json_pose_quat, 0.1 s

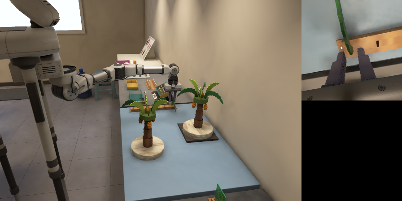R 917 61 67, 1 0 -100, -96 27 -1, 22. Base. Camera 204 -1087 674, 39 82 -41, 90 -43 0
{"arm": {"position": [0.917, 0.061, 0.067], "rotation": [0.004, -0.603, 0.798, -0.001], "gripper": 0.022}, "base": [0.000, 0.000, 0.000]}

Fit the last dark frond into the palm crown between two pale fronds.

{"arm": {"position": [0.917, 0.060, 0.052]}}
